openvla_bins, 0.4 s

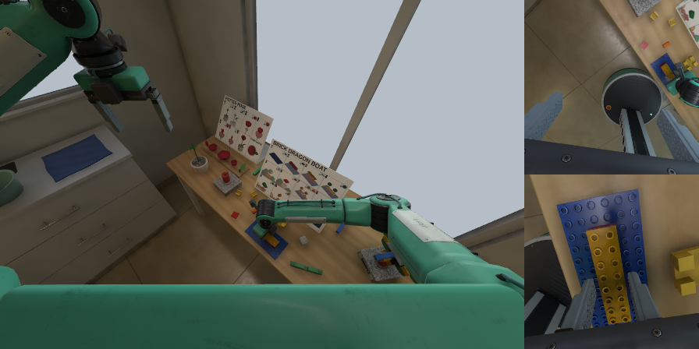R 18 264 785, 1 63 77, 67 -58 47, 38. L -286 -117 419, 0 64 77, 100 0 0, 110. Base. Camera 825, 0 -64 -77

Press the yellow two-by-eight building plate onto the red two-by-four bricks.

128 127 126 128 128 128 88 128 128 128 128 128 128 255 128 128 128
